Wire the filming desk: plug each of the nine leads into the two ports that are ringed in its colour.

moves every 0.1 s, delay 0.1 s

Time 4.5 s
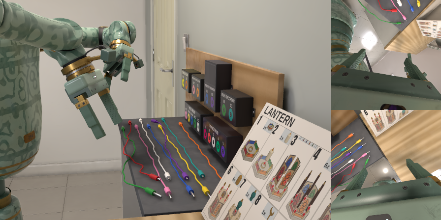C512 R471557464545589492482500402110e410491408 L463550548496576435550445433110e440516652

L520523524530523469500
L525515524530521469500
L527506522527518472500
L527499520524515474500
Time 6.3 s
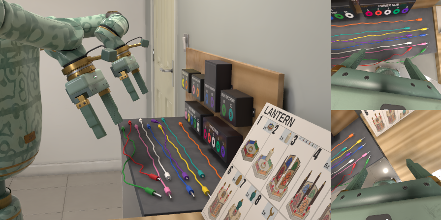C512 R472557465545589492483500401110e412492409 L482556565545589492483500401110e452501642

B518534549
B521540558
B523543562
B523543562
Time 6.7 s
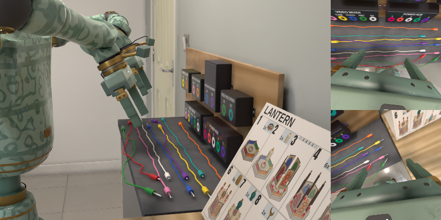C512 R490557492545589498496500400110e437492428 L486557592545589498496500400110e446501664

B521540558
B518534550
B514526539
B509517525
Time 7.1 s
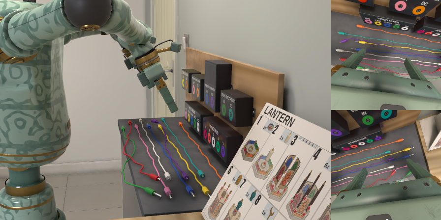C512 R507557529545589506513500401110e466492456 L486557627545589505513499401110e434501690

hold
hold
hold
hold
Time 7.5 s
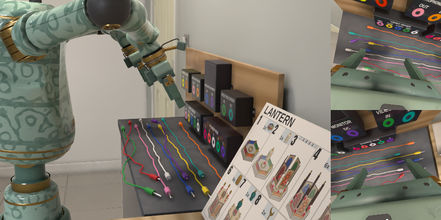C512 R510557539545589508518500402110e472491465 L485557636544589507517499402110e430501697

hold
hold
hold
R500500499500500500460 L499500500500499500460
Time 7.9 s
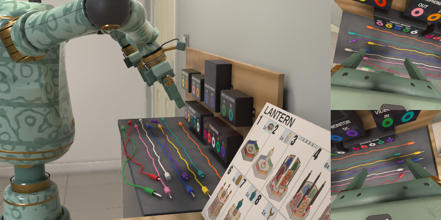C512 R510557539545589508518500402110e472492464 L485557636544589507517500402110e430501697

R501502497500501500460 L499503504500497500460
R502504495500503500460 L497507510500493500460
R504508490500506500460 L496512516500488500460
R506511485500508500460 L495517522500483500460
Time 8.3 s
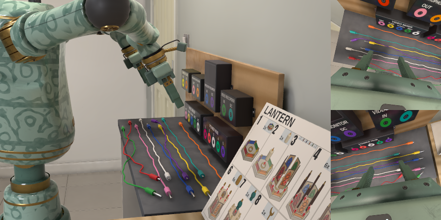C512 R510558537545589507516500401070e472492464 L485558637544589510522500402065e430502697

R507514481500510501460 L495521529500478500489
R508516479500511501500 L495525534500474501500
R510517479500512500500 L497525536500473501500
R510518478500512500467 L500526536501473501500
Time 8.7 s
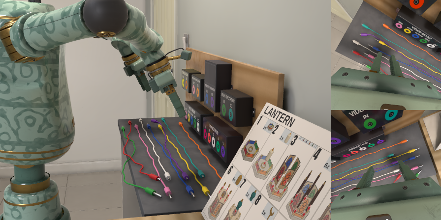C512 R513563530544590501502500400056e471495462 L483567649539590522550499414023e426506699

R509517478500512500500 L503526536501473500500
R509517478500512501500 L505525536500473500500
R509517478500513501500 L507524536500473500500
R509517478500512500500 L509524536500473500500
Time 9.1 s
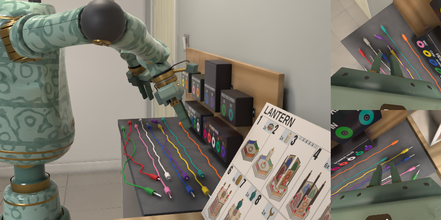C512 R518571521543590494484500401023e470500459 L484578664526590535580500440023e425511700

R510517478500512500500 L510524535500473500500
R510517478500512501500 L511523534500474500500
R509517478500512501500 L514522532500474500500
R509517479500512500500 L517519530500474500500
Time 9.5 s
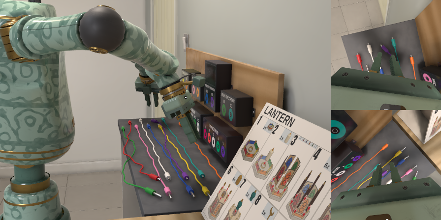C512 R522578512541590486467500406023e469503458 L488589679510590542597500476023e428516698

R508514481500510500500 L520514522500477499500
R507511484500508500500 L522509514500482499500
R504508489500506500500 L516509507500488499500
R502505493500504500500 L508509502500492499500
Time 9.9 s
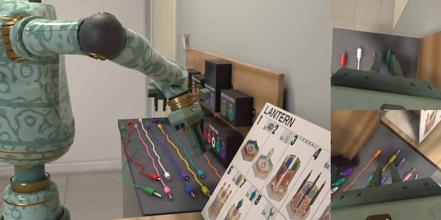C512 R526585504537591480453500412023e469507458 L496595689496591542600500510023e436521693

R501502497 L503507500
R500500499500501500500 L501503500500499500500
hold
hold
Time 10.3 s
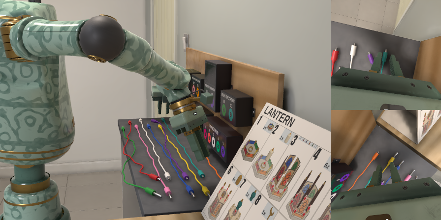C512 R526586502536591479450500414023e469507458 L498599690493591542599500517023e438523690

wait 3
R499499500
hold
hold
L499499500
hold
L500501499
L500504498
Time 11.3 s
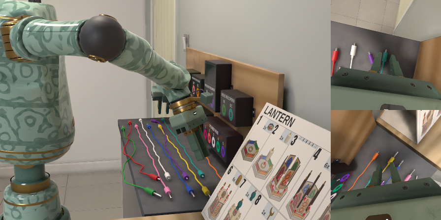C512 R526586502536591479449500414023e469507458 L498598690493591542599500517023e438523691

L500507498
L499509499
L499511499
L500510499
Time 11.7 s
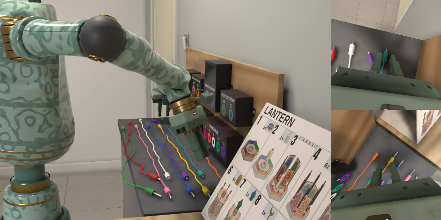C512 R526586502536591479449500414023e469507458 L498602690492591542599500517023e439525690

L500508499
L499507500
L499506500
L500505500
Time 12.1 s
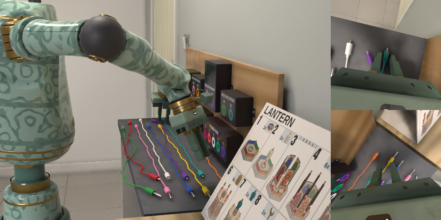C512 R526586502536591479449500414023e469507458 L498606689492591542599500517023e439527689

L500503500
hold
hold
L499501500
hold
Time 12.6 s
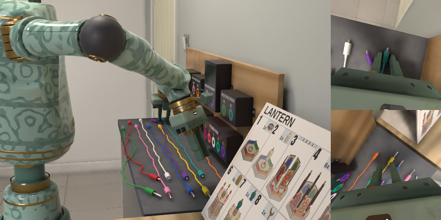C512 R526586502536591479449500414023e469507458 L498607689493591542599500517023e440528688

L500501500
hold
hold
L500500500500501500477
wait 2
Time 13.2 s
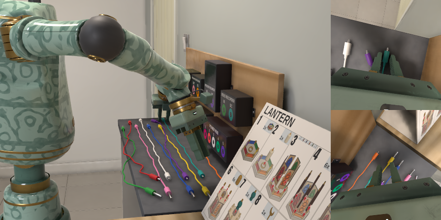C512 R526586502536591479449500414023e469507458 L498607689493591542599500517015e440528688

hold
L499497499
L498490498500500499500
L494483491500503498500
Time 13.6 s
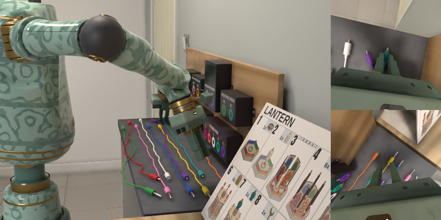C512 R526586502536591479449500414023e469507458 L498606689493591542599500516013e440528688

L488479479500507497500
L481477466500510497500
L476475457500513496500e491481510
L473475451500515495500e494481507
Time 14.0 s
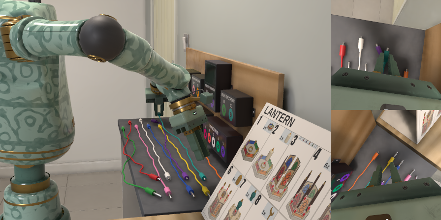C512 R526586502536591479449500414023e469507458 L492597679502591542600495505013e435523693

L471476449500515495500e499478504
L472477449499515495500e505482498
L473477447499516495500e510482495
L478479444498517495500e520482485
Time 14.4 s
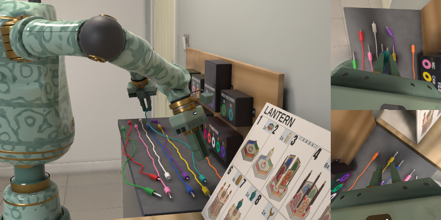C512 R526586502536591479449500414023e469507458 L481587658519590540598487483013e435515694

L484483441498518495500e529482477
L492488438497518494500e535485468
L501493435497518494500e539489460
L509499435497518495500e539492452
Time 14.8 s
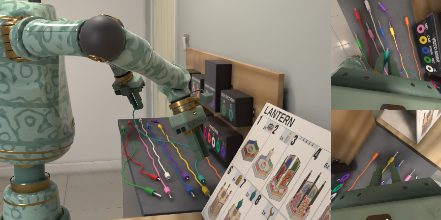C512 R526586502536591479449500414023e469507458 L475581633536588530588478459013e445508686

L516504435496518495500e534495451
L520506436495518495500e528497451
L521506436495517495500
L521507436495517495500e519502455
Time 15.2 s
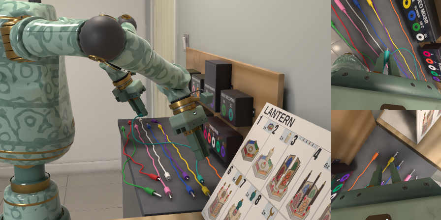C512 R526586502536591479449500414023e469507458 L482583606548586515574470440013e460505666

L522507435495518495500
L524507436495518495500
L526507437494518496500
L530506440493518496500
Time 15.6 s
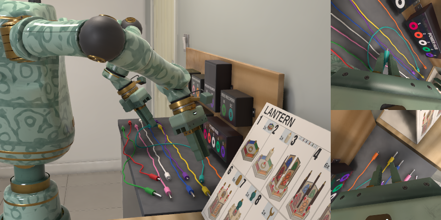C512 R526586502536591479449500414023e469507458 L491586580555583498555462426013e467508648

L535506442493518496500
L540506447493518497500
L544506451494518497500
L544505459494516497500
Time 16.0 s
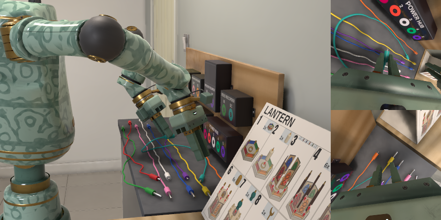C512 R526586502536591479449500414023e469507458 L506589557555580476533453418013e468516637

L540505467494514498500
L531506478496511499500
L521506489498507499500
L513505497499504499500
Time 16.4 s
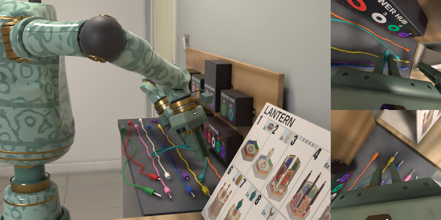C512 R526586502536591479449500414023e469507458 L521592545551578462518448416013e468523629

L507503500
hold
hold
hold
